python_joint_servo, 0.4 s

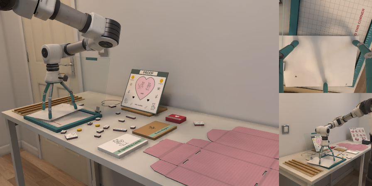R joints 44 60 -68 107 -115 79 112, 397 -242 27, -1 3 -100, -40 92 3, 175, tips 0 -96 199, 84 48 200, -84 48 200. Torso joints 497. Base. Camera -866 -535 394, 97 -10 -23, -11 -99 -4
arm.servo_j([0.772, 1.041, -1.179, 1.872, -2.010, 1.375, 1.955])
arm.gripper.move(0.175)
arm.move_thumb(0.000, -0.096, 0.199)
arm.move_index(0.084, 0.048, 0.200)
arm.move_middle(-0.084, 0.048, 0.200)
torso.move(0.497)
base.move(0.000, 0.000, 0.000)

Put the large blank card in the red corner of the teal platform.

arm.servo_j([0.757, 1.045, -1.209, 1.957, -2.071, 1.384, 1.942])
arm.move_thumb(0.000, -0.093, 0.201)
arm.move_index(0.083, 0.048, 0.200)
